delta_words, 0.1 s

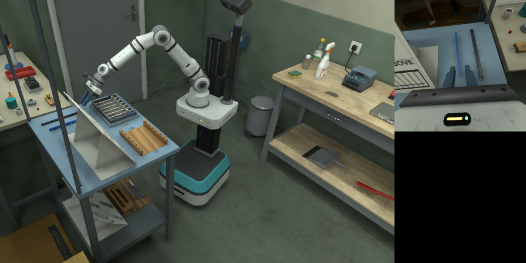R -586 963 1477, -54 71 -44, -63 0 77, 23. Base. Camera 1071, 4 60 80, 100 -7 0

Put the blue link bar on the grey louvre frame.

R left 1 down 1 near 1 tipaway 0
